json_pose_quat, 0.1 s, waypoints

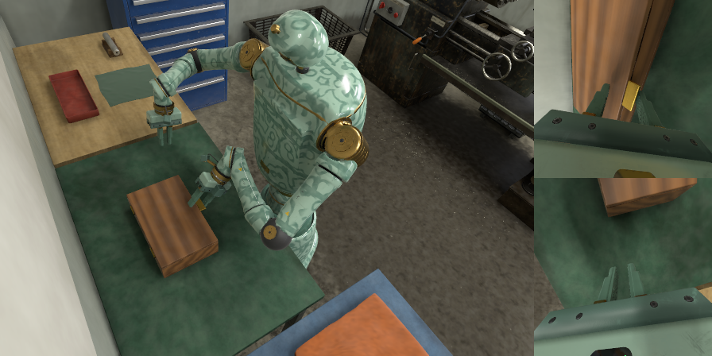R 421 -267 141, 16 18 -97, 99 -2 16, 18. L 419 5 85, 64 0 -77, -77 0 -64, 47. Base. Camera 672 665 1077, -40 -50 -77, -84 53 10
{"right": {"position": [0.421, -0.267, 0.141], "rotation": [0.005, -0.703, -0.701, -0.122], "gripper": 0.018}, "left": {"position": [0.419, 0.005, 0.085], "rotation": [0.241, -0.666, 0.664, -0.242], "gripper": 0.047}, "base": [0.000, 0.000, 0.000]}

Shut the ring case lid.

{"left": {"position": [0.419, 0.005, 0.083], "rotation": [0.238, -0.666, 0.666, -0.238], "gripper": 0.046}}
